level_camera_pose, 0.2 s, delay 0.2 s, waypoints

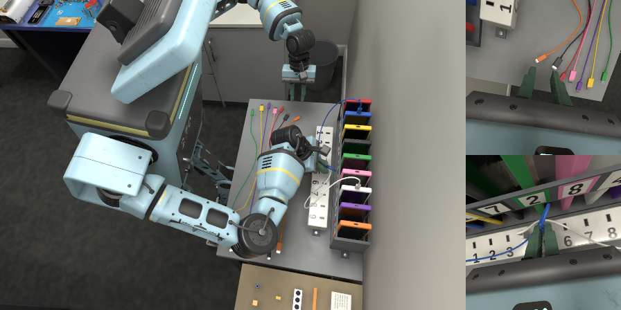R 151 956 446, 57 81 -12, -20 0 -98, 6. L 90 931 728, -6 94 -33, -98 1 20, 26. Base. Camera 1025, -14 87 48, 99 16 0
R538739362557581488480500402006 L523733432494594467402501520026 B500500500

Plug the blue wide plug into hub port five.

R537743362557581488480500402000 L523733432494594466402501520026
